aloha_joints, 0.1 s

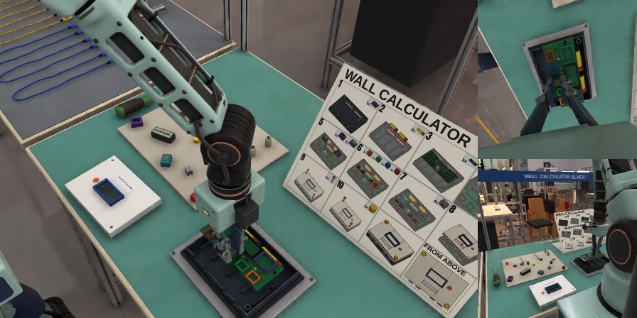R joints 13 35 -23 112 22 37 40, 415 -237 88, 0 1 -100, 100 0 0, 15. Torso joints 425. Base. Camera 140 -582 790, 44 52 -73, 76 -65 0
[0.232, 0.605, -0.399, 1.960, 0.388, 0.652, 0.693, 0.11, 0.425, 0.000, 0.000, 0.000]

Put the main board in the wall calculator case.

[0.255, 0.625, -0.387, 1.974, 0.400, 0.618, 0.667, 0.06, 0.425, 0.000, 0.000, 0.000]
